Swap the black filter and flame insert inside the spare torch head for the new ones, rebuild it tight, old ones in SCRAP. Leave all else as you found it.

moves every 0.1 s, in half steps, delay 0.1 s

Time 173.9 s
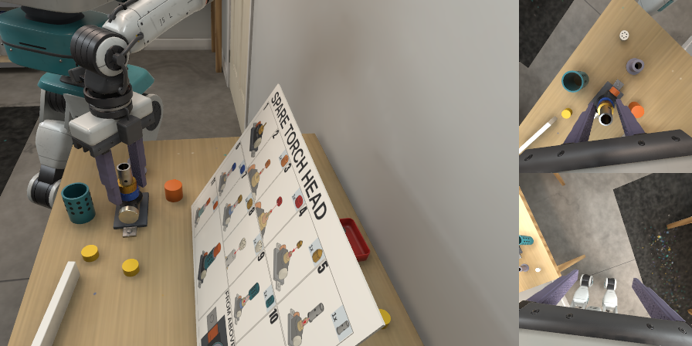C539 R330568423500600500405500532128e278514476 L445622384500600500544500590050e483537446

L498500500500390500500
L500500500500390500500
L500500500500390500500
L500500500502390500500
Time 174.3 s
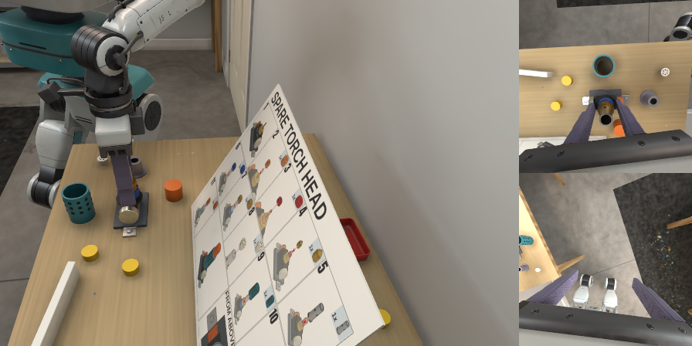C539 R329568423500600500405500532128e278514476 L445623384500600500463500593050e483535446

L500500500500390500500
L500500500500388500500e498496500
L500500502500388500500
L500500500502390500500
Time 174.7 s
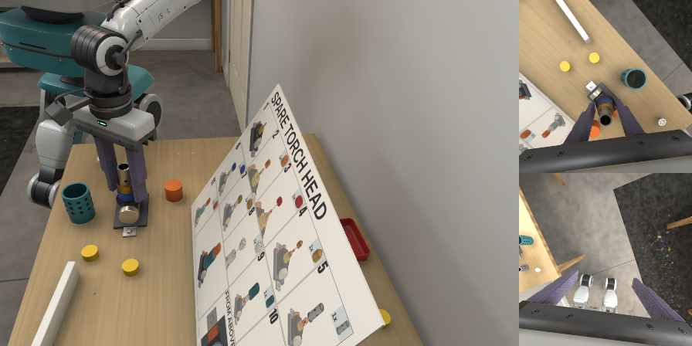C539 R329568423500600500405500532128e278514476 L445622384500600500406500535050e482533446

L500500500500390500500
L500500500500390500500
L500500500500390500500
L500500500500388500500
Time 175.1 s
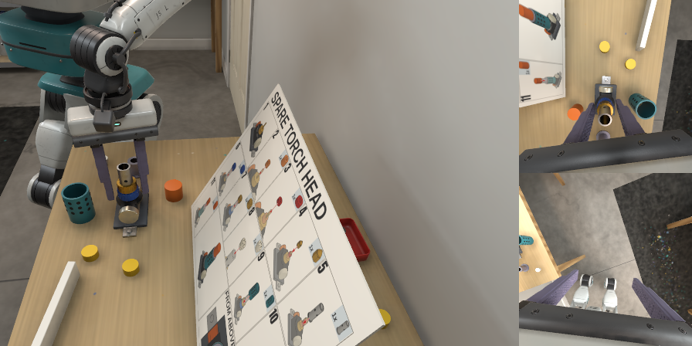C539 R329568423500600500405500532128e278514476 L445623384500600500411500454050e480530446

L500500500500390500500
L500500500500390500500
L500498498500390500500
L500498500500390500500
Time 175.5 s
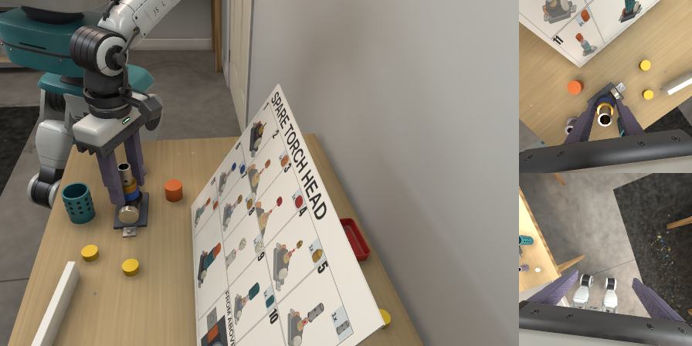C539 R329568423500600500405500532128e278514476 L445622384500600500474500403050e478527445

L500500500500390500500
L500500500500388500500
L500500500500396500460
L500500500498434500460
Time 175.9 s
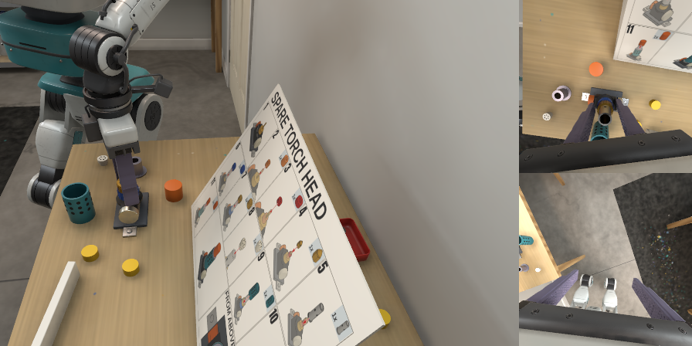C539 R329568423500600500405500532128e278514476 L445622384500600500546500411050e475522444

L500500500498472500460
hold
hold
L500500500500500500464
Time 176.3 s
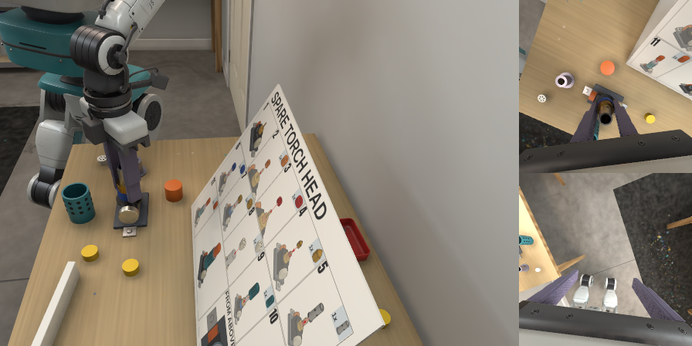C539 R329568423500600500405500532128e278514476 L445622384500600500571500429036e474520445

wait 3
L500500500500546500500
L500500500500592500500
L500500500500610500500
L500500500500610500500
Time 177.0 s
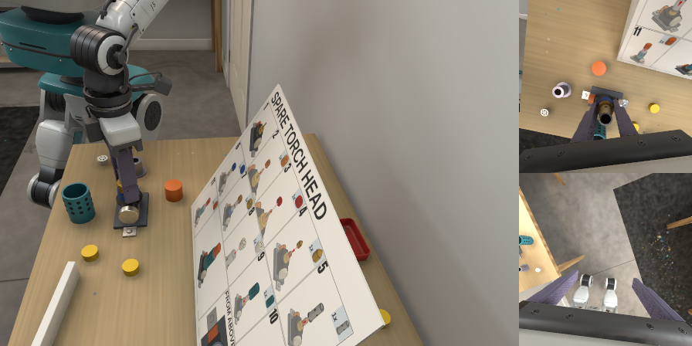C539 R329568423500600500405500532128e278514476 L445622384500600499553499415036e476523445

L500500500500610500500
L500500500500610500500
L500500500500610500500
L500500498500610500500
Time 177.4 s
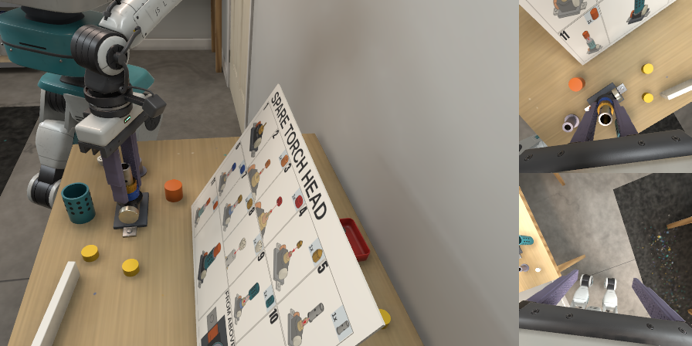C539 R329568423500600500405500532128e278514476 L445622384500600500463500407036e479527446

L500500498500610500500
L500500498500610500500
L500500498500610500500
L500500498500610500500
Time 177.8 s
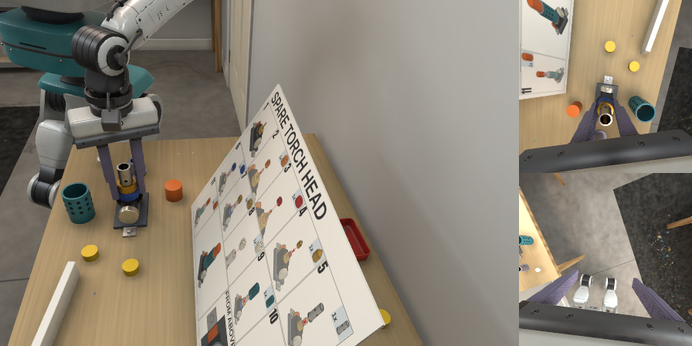C539 R329568423500600500405500532128e278514476 L445622384500600500407500464036e481531446

L500500498500610500500
L498500498500610500500
L498500498498610500500
L498500498500610500500
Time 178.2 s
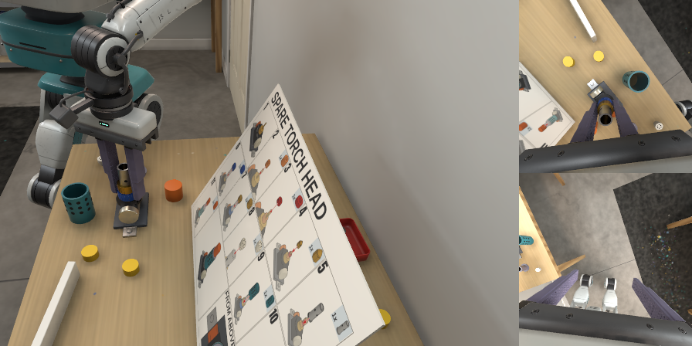C539 R329568423500600500405500532128e278514476 L445623384500600500406500535036e482533446

L498500498500610500500
L498500498498610500500
L498500500500612500500
L498500500500612502500
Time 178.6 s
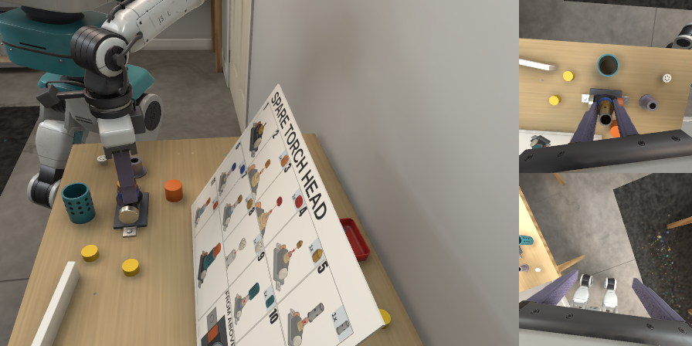C539 R330568423500600500405500532128e278514476 L445623384500600500472500596036e483535446

L498500500500610502500
L498500500500610500500
L498500500500610502500
L498500500500610502500
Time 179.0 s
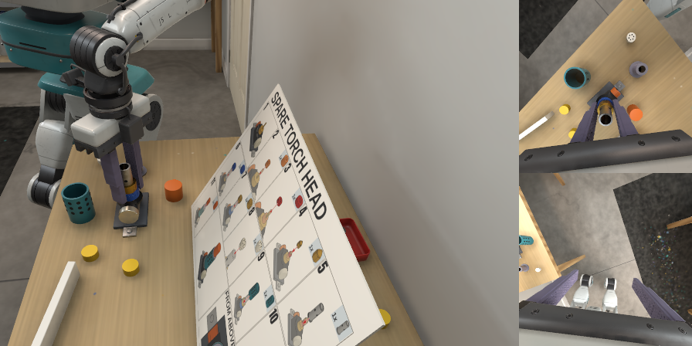C539 R330568423500600500405500532128e278514476 L445623384501600500553500585036e483536446

L498500500500610500500
L498500500500610500500
L498500500500610500500
L500500500500604500514e504510501
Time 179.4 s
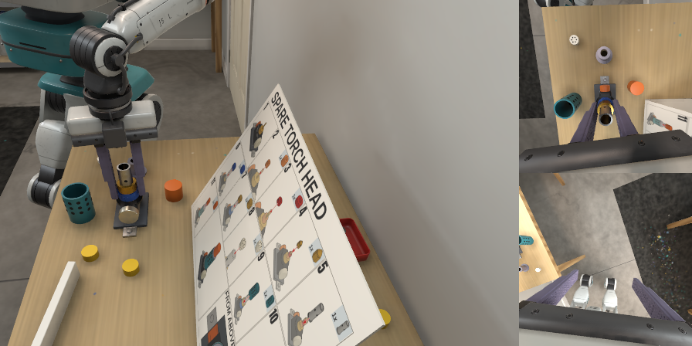C539 R330568423500600500405500532128e278514476 L445623384500600500598500519036e483537446

L500500500500568500500
L500500500500528500500
hold
hold
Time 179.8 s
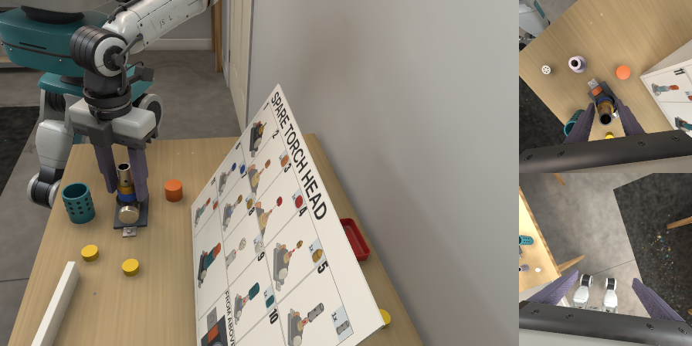C539 R329568423500600500405500532128e278514476 L445623384500600500595499467050e484538446

hold
hold
L500500500500454500500
L500500500500408500500
L500500500500392500500
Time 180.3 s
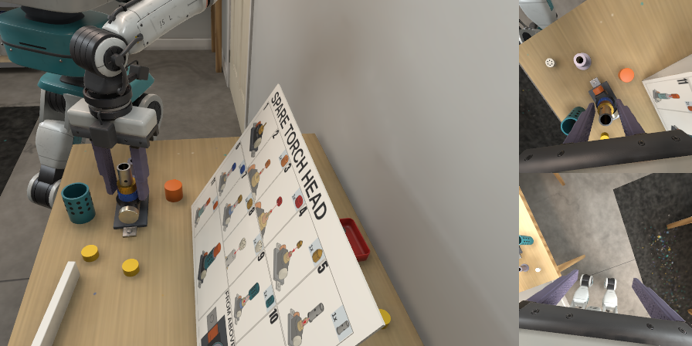C539 R329568423500600500405500532128e278514476 L445623384500600500598500480050e484538446

L500500500500390500500
L500500500500390500500e500500500
L500500500500390500500
L500500500500390500500
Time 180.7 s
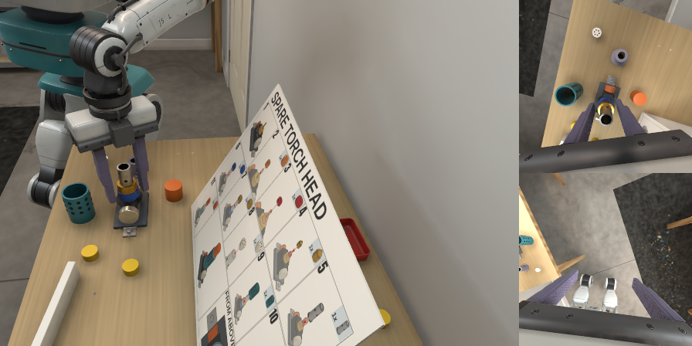C539 R329568423500600500405500532128e278514476 L445623384500600500575500566050e483537446

L500500500500390500500
L500500500500390500500
L500500500500390500500
L500500500500390500500
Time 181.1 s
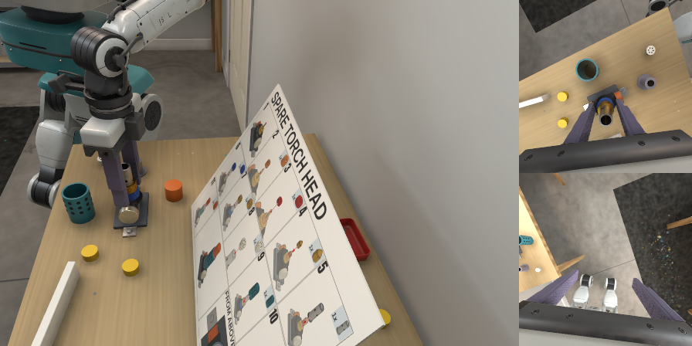C539 R329568423500600500405500532128e278514476 L445623384500600500501500600050e483536446

L500500500500390500500
L500500502500390500500e500498500
L498500500500390500500
L500500500500390500500
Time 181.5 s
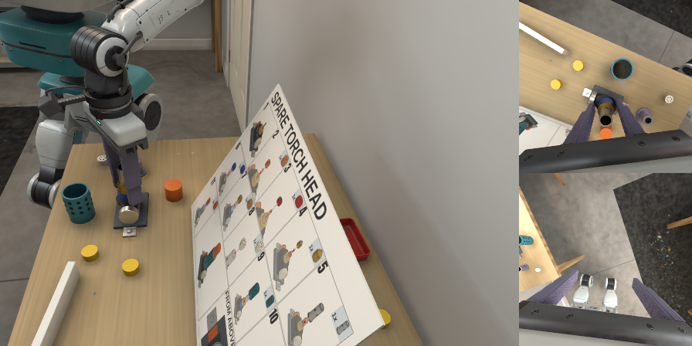C539 R329568423500600500405500532128e278514476 L445623384500600500435500576050e482534446

L500500500500390500500
L500500500500392500500
L500500500500392500500
L500498500500390500500
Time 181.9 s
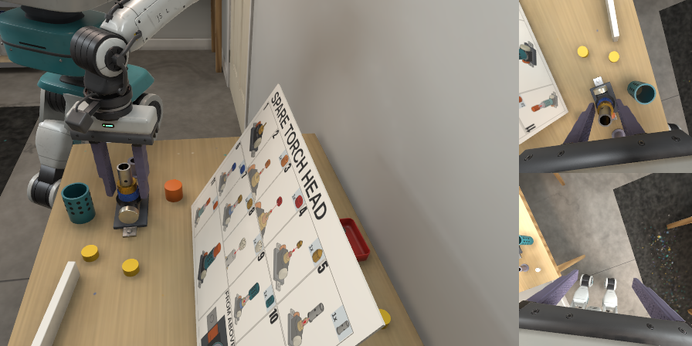C539 R329568423500600500405500532128e278514476 L445623384500600500400500493050e481532446

L500500500500390500500
L500500500500390500500
L500500500500390500500
L500500500500390500500
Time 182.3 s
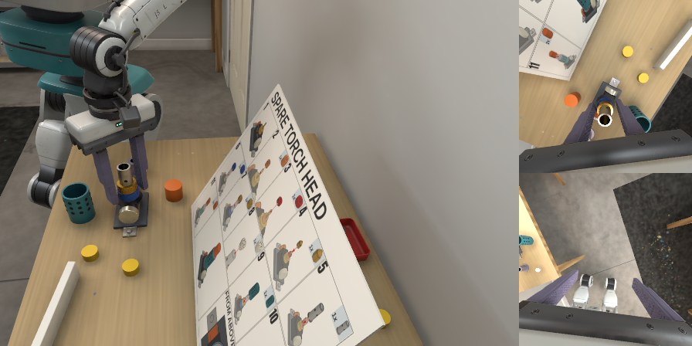C539 R329568423500600500405500532128e278514476 L445623384500600500430500429050e480529445

L500500500500390500500
L500500500500390500500
L500500500500390500500
L500500500498390500500
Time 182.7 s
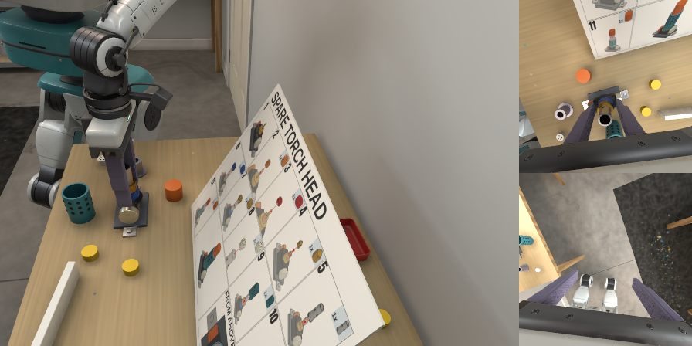C539 R329568423500600500405500532128e278514476 L445623384500600500506500400050e477525445

L500500500498398500460
L500500500500434502460
L500500500500472500460
L500500500500492500463
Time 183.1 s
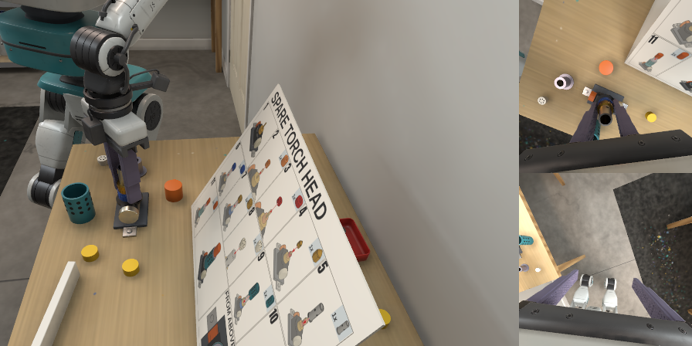C539 R329568423500600500405500532128e278514476 L445623384500600500568500427037e474521444

hold
hold
hold
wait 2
L500500500500548500500
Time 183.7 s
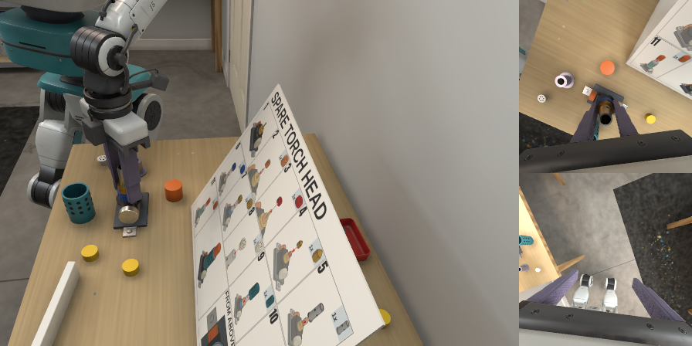C539 R329568423500600500405500532128e278514476 L445623384500600500571500429036e474521444

L500500500500594500500
L500500500500608500500
L500500500500608500500
L500500500500610500500
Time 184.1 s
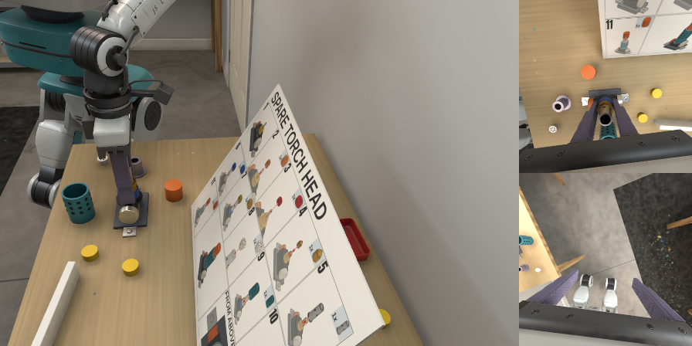C539 R329568423500600500405500532128e277514476 L445623384500600500514500401036e477524445

L500500500500610500500
L500500498500610500500
L500500498500610500500
L500500498500610500500
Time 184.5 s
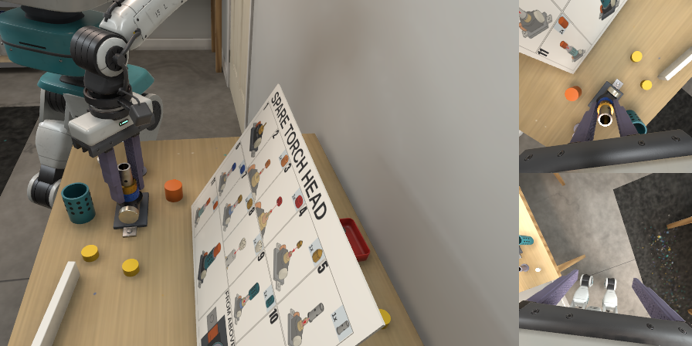C539 R329568423500600500405500532128e278514476 L445623384500600500436500423036e480529445

L500500498500610500500
L500500498500610500500
L500500498500610500500
L500500498500610500500
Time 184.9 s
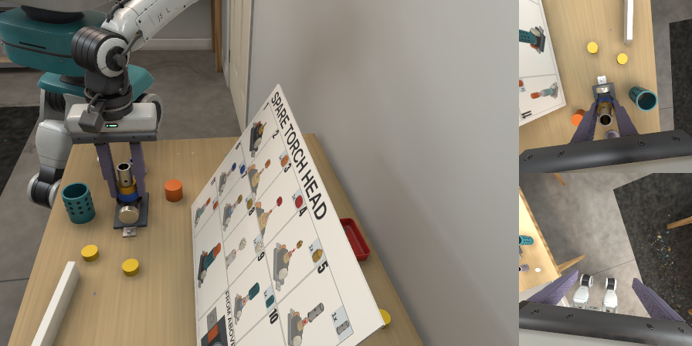C539 R329568423500600500405500532128e277514476 L445623384500600500401500485036e481532446

L498500498500610500500
L498500498500610500500
L498500498500610500500
L498500498500610500500
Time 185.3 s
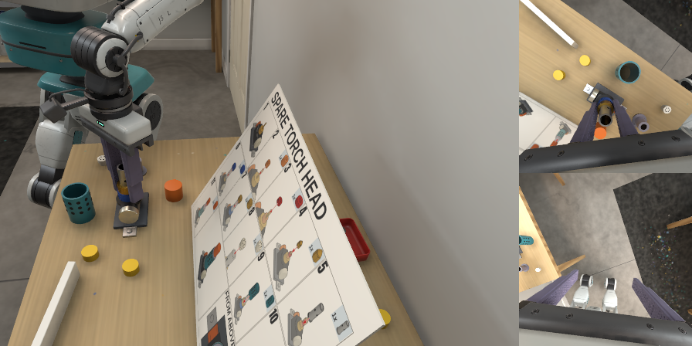C539 R330568423500600500405500532128e278514476 L445623384500600500422500562036e482534446

L498500498500610500500
L498500500500610502500
L498500500500610502500
L498500500500610500500
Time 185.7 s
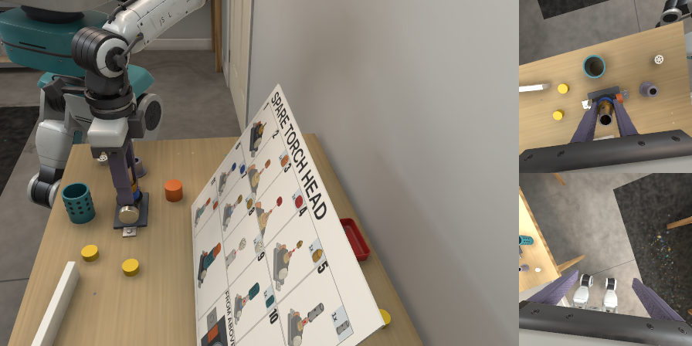C539 R329568423500600500405500532128e278514476 L445623384500600500503500600036e483535446

L498500500500610500500
L498500500500612500500
L498500500500612500500e504512501
L498500500500610500500
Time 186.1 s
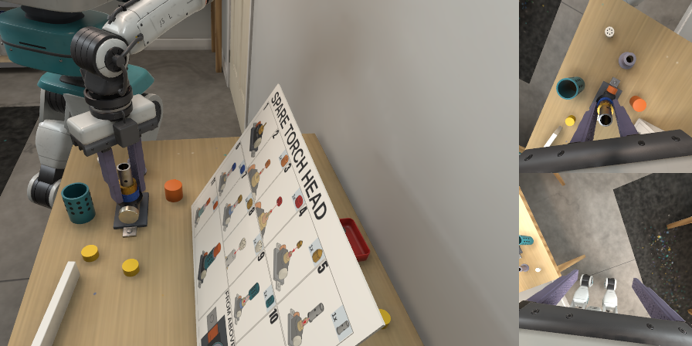C539 R330568423500600500405500532128e278514476 L445623384500600500569500572036e483536446

L498500500500610500500
L498500500500610500500
L500500500500602500514
L500500500500566500500
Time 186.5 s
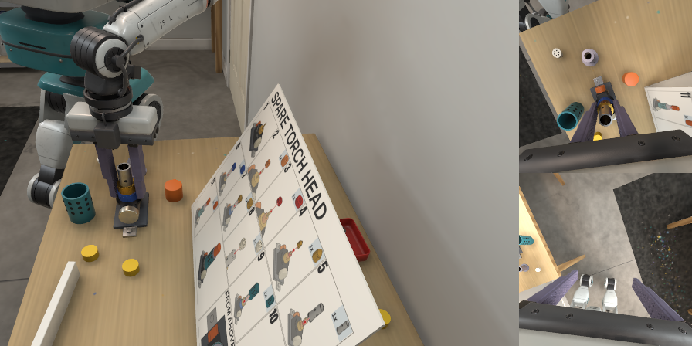C539 R330568423500600500405500532128e278514476 L445623384500600500599500488036e484538446

L500500500500528500500
L500500500500508500500
hold
hold
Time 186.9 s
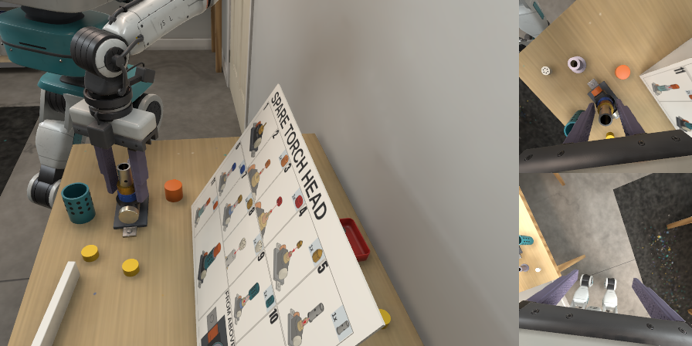C539 R329568423500600500405500532128e278514476 L445623384500600500594500467050e484538446

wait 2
L500500500500454500500
L500500500500408500500
L500500500500392500500e500500500
L500500500500390500500
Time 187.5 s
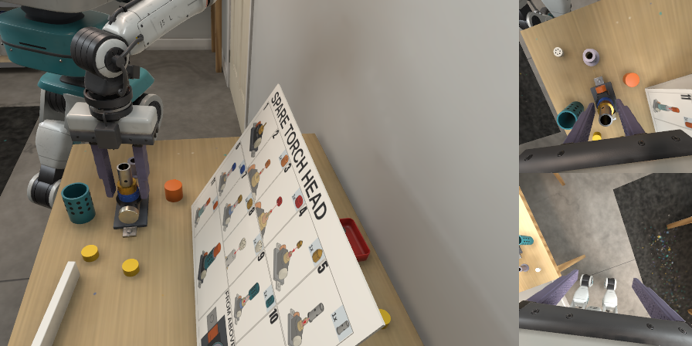C539 R329568423500600500405500532128e278514476 L445623384500600500600500500050e484538446

L500500500500390500500
L500498500500390500500
L500500502500390500500
L500500500500390500500
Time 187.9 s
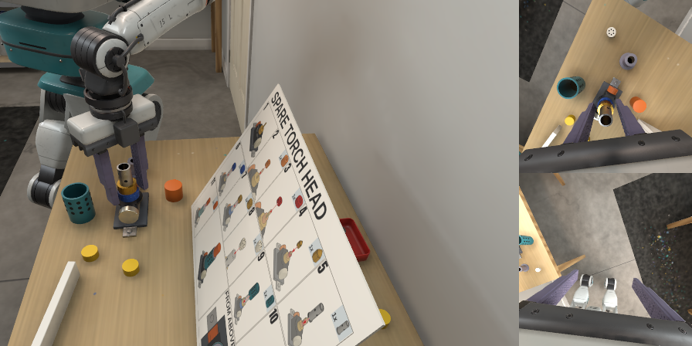C539 R329568423500600500405500532128e278514476 L445623384500600500560500580050e483537446

L500500500500390500500
L500500500500390500500e498500498
L500500500500390500500
L500502500500390500500
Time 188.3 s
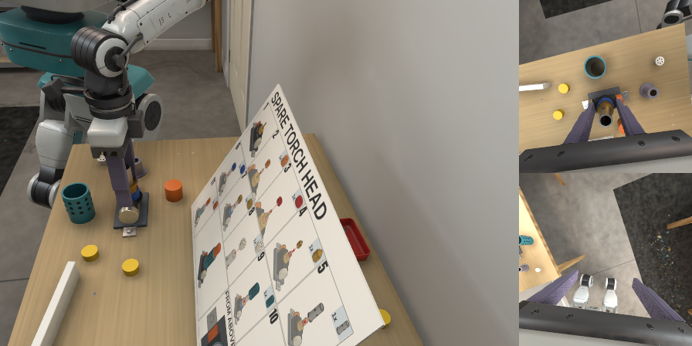C539 R329568423500600500405500532128e278514476 L445623384500600500481500598050e483536446

L500500500500390500500
L500500500500390500500
L500500500500390500500
L500500500500390500500
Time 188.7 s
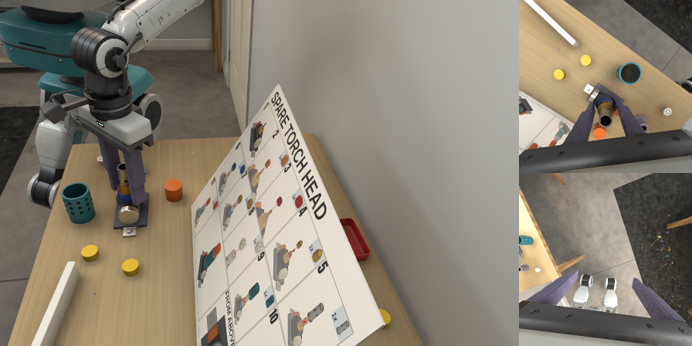C539 R329568423500600500405500532128e278514476 L445623384500600500421500561050e482534446

L500500500500390500500
L500500500500390502500
L500498500500390502500
L500500500500390500500
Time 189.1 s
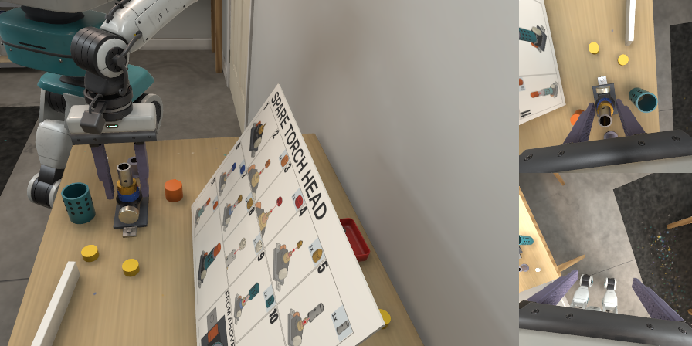C539 R329568423500600500405500532128e278514476 L445623384500600499404500472050e481531446

L500500500500390500500
L500500500500390500500
L500500500500390500500
L500500500500390500500
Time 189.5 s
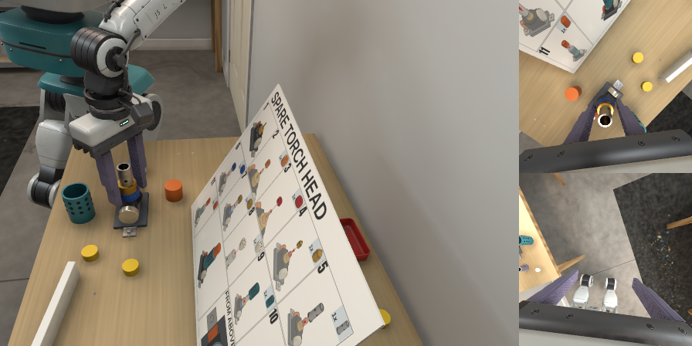C539 R329568423500600500405500532128e278514476 L445623384500600500456500410050e479528445

L500500500500390500500
L500500500500390502500
L500500500500390500500
L500500500500398500460
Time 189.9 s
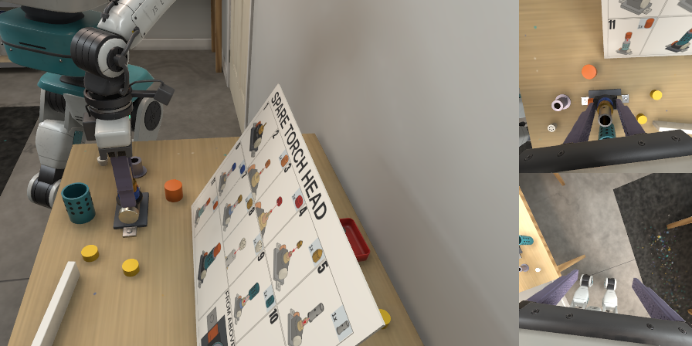C539 R329568423500600500405500532128e278514476 L445623384500600500536500407050e477524445

L498500500500434500460
L500500500500472500460
hold
L500500500500500500460
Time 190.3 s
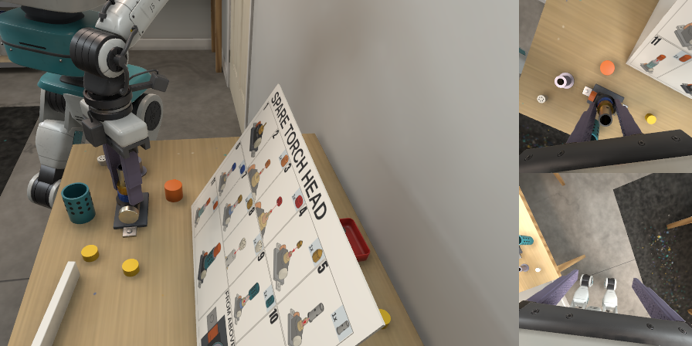C539 R329568423500600500405500532128e278514476 L445623384500600500571500429036e474522444

L500500500500500500490
L500500500500500500490
L500500500500500500490
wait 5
L500500500500540500500
L500500500500580500500
L500500500500594500500
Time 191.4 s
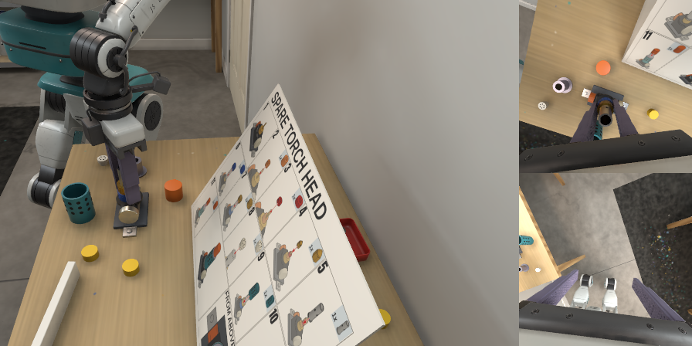C539 R329568423500600500405500532128e278514476 L445623384500600500555500416036e475522444

L500500500500594500500
L500500500500594500500
L500500500500594500500
L500500500500594500500
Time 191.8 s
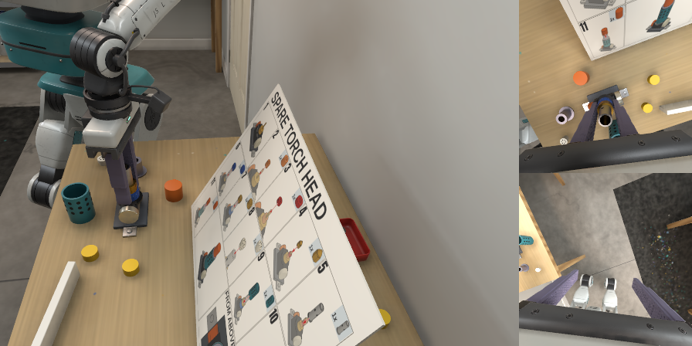C539 R329568423500600500405500532128e278514476 L445623384500600500487500401036e478526445

L500500498500596500500
L500500498500596500500
L500500498500594500500
L500500498500594500500
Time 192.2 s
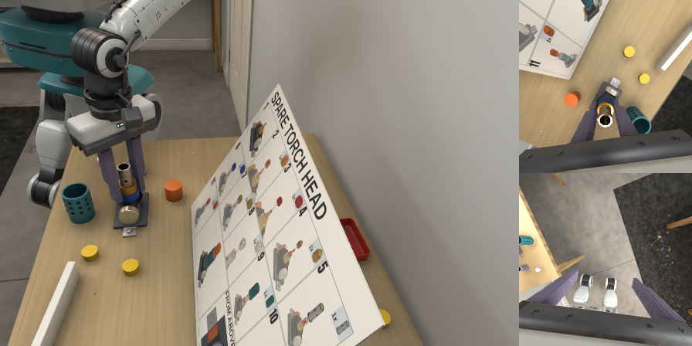C539 R329568423500600500405500532128e278514476 L445623384500600500426500433036e480530445

L500500498500590500500
L500500500500562500490
L500500502500526500490
L498500502500508500490
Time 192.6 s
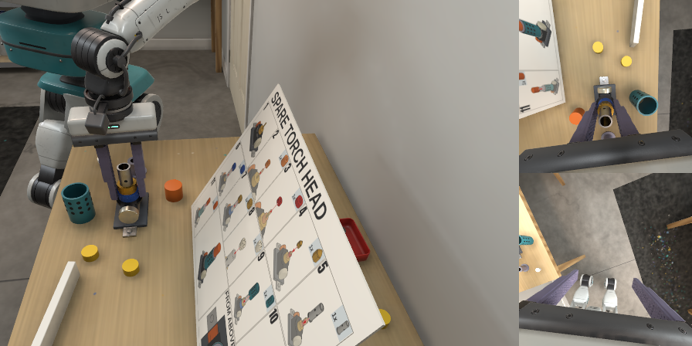C539 R329568423500600500405500532128e278514476 L445623384500600500403500477038e481532446

hold
hold
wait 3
L500500500500546500500
L500500500500584500500
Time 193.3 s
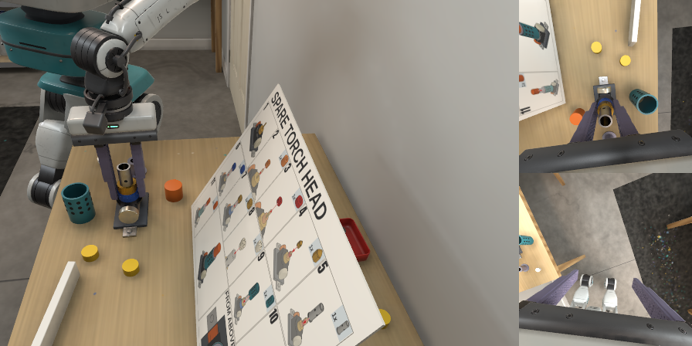C539 R330568423500600500405500532128e278514476 L445623384500600500402500478037e481532446

L500500500500562500500
L500500500500526500500
hold
hold
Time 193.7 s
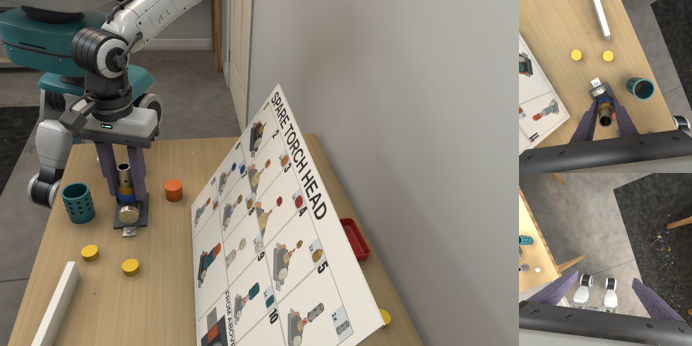C539 R329568423500600500405500532128e278514476 L445623384500600500401500516038e482533446

L500500500500504500515
L500498500
hold
hold
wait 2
